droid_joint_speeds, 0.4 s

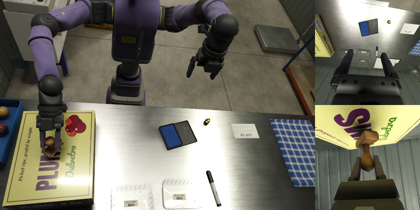R joints 112 42 -123 68 -95 34 -144, 573 -254 175, 73 0 -68, 0 100 0, 30. L joints 143 17 -139 40 141 -109 11, 411 194 369, 0 0 -100, 0 100 0, 68. Torso joints 410. Camera 876 -58 876, -55 17 -82, 5 98 18

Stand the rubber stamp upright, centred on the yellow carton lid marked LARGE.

[-0.09, -0.02, -0.02, -0.01, -0.09, -0.09, 0.09, 1.00, 0.00, 0.00, 0.00, 0.00, 0.00, 0.00, 0.00, 0.00, 0.000]
